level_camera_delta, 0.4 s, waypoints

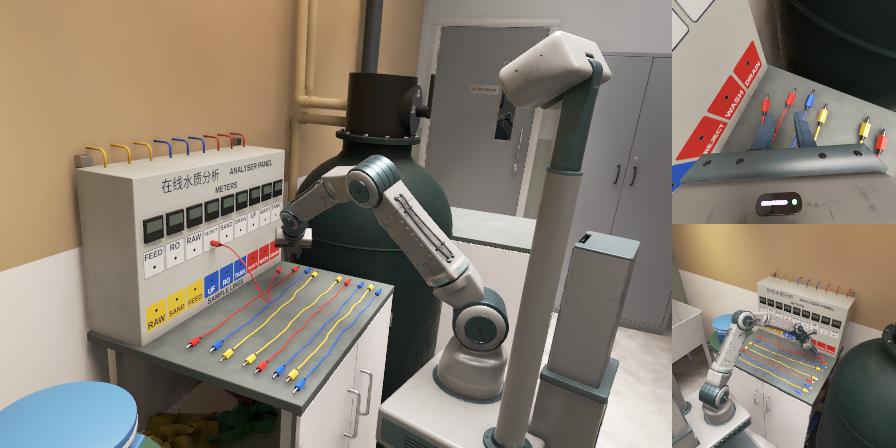R -107 517 1408, -7 77 63, 99 -1 11, 28. Base. Camera 605, 2 28 96, 100 -7 0

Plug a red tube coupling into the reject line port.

R454556535501504500500 B500500500
